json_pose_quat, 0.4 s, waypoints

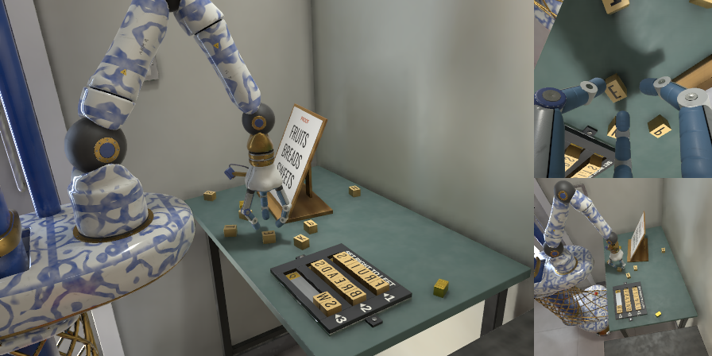R 401 -15 52, 0 0 -100, 99 15 0, 44, tips 0 -30 147, 26 15 147, -26 15 147. Base. Camera 7 -851 523, 40 84 -36, 88 -46 -8
{"arm": {"position": [0.401, -0.015, 0.052], "rotation": [0.001, -0.654, -0.757, 0.002], "gripper": 0.044, "thumb": [0.000, -0.030, 0.147], "index": [0.026, 0.015, 0.147], "middle": [-0.026, 0.015, 0.147]}, "base": [0.000, 0.000, 0.000]}

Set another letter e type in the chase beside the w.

{"arm": {"position": [0.402, -0.015, 0.027], "index": [0.026, 0.015, 0.146]}}
